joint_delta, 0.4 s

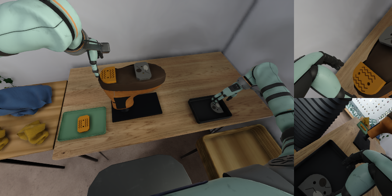R joints 14 58 6 73 135 -123 -56, 378 -490 85, 0 0 -100, 2 100 0, 68, tips 13 -1 104, 18 79 105, 3 80 105. L joints 94 54 -64 120 100 -108 115, 470 69 341, 0 0 -100, -99 11 0, 78, tips 13 4 104, 18 -86 105, 3 -86 105. Torso joints 248. Base. Head -12 50. Camera 129 -20 621, 53 -13 -84, -21 -98 2

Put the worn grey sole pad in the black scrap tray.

R509583492632603509645503t500499500i500501500m500501500 L334628629572466643190482t500486501i500509501m500507500 B500500500
